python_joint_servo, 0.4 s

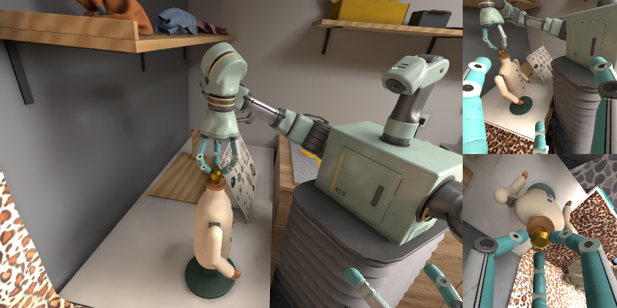R joints 113 38 -79 103 -120 140 132, 437 -181 422, 2 0 -100, 42 91 1, 35, tips 0 -28 147, 21 12 146, -22 11 146. L joints 36 56 -12 107 -61 102 -155, 354 215 405, -28 -96 -7, -90 23 37, 142, tips 0 82 147, 71 -41 147, -71 -41 147. Torso joints 324. Base. Camera 670 281 731, -45 -76 -47, -88 47 8
right.servo_j([1.981, 0.664, -1.379, 1.802, -2.094, 2.440, 2.305])
right.gripper.move(0.035)
right.move_thumb(0.000, -0.028, 0.147)
right.move_index(0.021, 0.012, 0.146)
right.move_middle(-0.022, 0.011, 0.146)
left.servo_j([0.635, 0.979, -0.208, 1.870, -1.067, 1.781, -2.713])
left.gripper.move(0.142)
left.move_thumb(0.000, 0.082, 0.147)
left.move_index(0.071, -0.041, 0.147)
left.move_middle(-0.071, -0.041, 0.147)
torso.move(0.324)
base.move(0.000, 0.000, 0.000)

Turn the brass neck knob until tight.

right.servo_j([2.057, 0.748, -1.208, 2.105, -2.213, 2.360, 2.534])
right.gripper.move(0.056)
right.move_thumb(0.000, -0.037, 0.146)
right.move_index(0.031, 0.018, 0.146)
right.move_middle(-0.032, 0.018, 0.146)
